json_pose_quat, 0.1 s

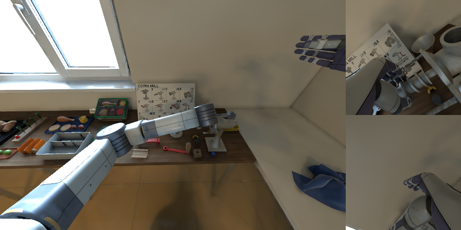R 484 -368 571, 64 77 -2, 77 -64 -4, 96, tips 15 -12 123, 21 106 124, 4 106 125, -13 107 122, -28 104 102. L 567 -145 198, 18 -3 -98, -98 3 -18, 34, tips 14 -22 124, 21 -71 125, 4 -71 125, -13 -71 121, -27 -66 109. Head -2 40. Camera 136 -2 621, 76 -2 -64, -3 -100 0
{"right": {"position": [0.484, -0.368, 0.571], "rotation": [0.312, -0.653, -0.289, -0.627], "gripper": 0.096, "thumb": [0.015, -0.012, 0.123], "index": [0.021, 0.106, 0.124], "middle": [0.004, 0.106, 0.125], "ring": [-0.013, 0.107, 0.122], "little": [-0.028, 0.104, 0.102]}, "left": {"position": [0.567, -0.145, 0.198], "rotation": [0.054, -0.692, 0.716, -0.076], "gripper": 0.034, "thumb": [0.014, -0.022, 0.124], "index": [0.021, -0.071, 0.125], "middle": [0.004, -0.071, 0.125], "ring": [-0.013, -0.071, 0.121], "little": [-0.027, -0.066, 0.109]}, "head": [-0.027, 0.699]}

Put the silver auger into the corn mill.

{"right": {"position": [0.483, -0.368, 0.572]}, "left": {"position": [0.567, -0.170, 0.200], "rotation": [0.054, -0.692, 0.716, -0.078], "gripper": 0.020, "thumb": [0.018, -0.066, 0.104], "index": [0.020, -0.045, 0.116], "middle": [0.004, -0.058, 0.121], "ring": [-0.012, -0.066, 0.120]}}
